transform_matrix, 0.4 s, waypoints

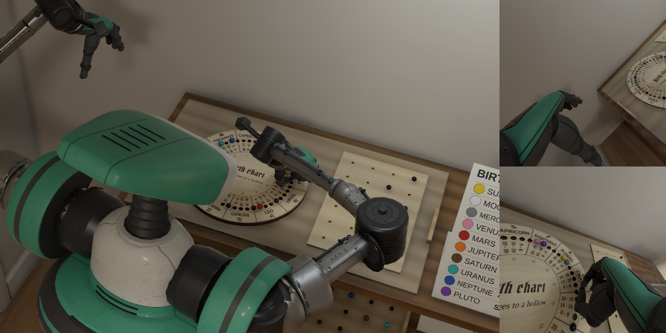R 563 -26 39, 0 1 -100, 95 -31 0, 0, tips 18 34 106, 19 56 109, 7 44 67, -10 42 59, -21 41 54. L 431 397 286, 0 1 -100, -100 0 0, 96, tips 15 12 123, 21 -106 124, 4 -106 125, -13 -107 122, -28 -104 102. Base. Camera -614 -561 1414, 61 33 -72, 53 -85 5
right matrix: 0.310 0.951 0.004 0.563 0.951 -0.310 0.011 -0.026 0.012 0.001 -1.000 0.039; gripper: 0.000; thumb: 0.018 0.034 0.106; index: 0.019 0.056 0.109; middle: 0.007 0.044 0.067; ring: -0.010 0.042 0.059; little: -0.021 0.041 0.054
left matrix: -0.002 -1.000 0.001 0.431 -1.000 0.002 0.006 0.397 -0.006 0.000 -1.000 0.286; gripper: 0.096; thumb: 0.015 0.012 0.123; index: 0.021 -0.106 0.124; middle: 0.004 -0.106 0.125; ring: -0.013 -0.107 0.122; little: -0.028 -0.104 0.102
base: 0.000 0.000 0.000

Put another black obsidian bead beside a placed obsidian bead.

right matrix: 0.311 0.951 0.004 0.563 0.950 -0.311 0.011 -0.027 0.011 0.000 -1.000 0.020; gripper: 0.001; thumb: 0.018 0.035 0.106; index: 0.019 0.055 0.109; middle: 0.006 0.044 0.067; ring: -0.011 0.042 0.059
left matrix: -0.002 -1.000 0.000 0.431 -1.000 0.002 0.006 0.397 -0.006 0.000 -1.000 0.286
